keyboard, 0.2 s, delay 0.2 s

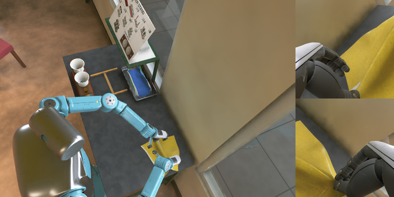R 296 1414 364, 0 100 0, 92 0 39, 0, tips 16 34 123, 21 47 124, 5 44 124. L 231 1454 527, 0 100 0, -96 0 -28, 41, tips 15 -19 124, 21 -75 125, 4 -76 125. Base. Camera 1500, 9 86 50, 99 -10 0

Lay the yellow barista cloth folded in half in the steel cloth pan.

L> d1 f11 s1 e1 z2
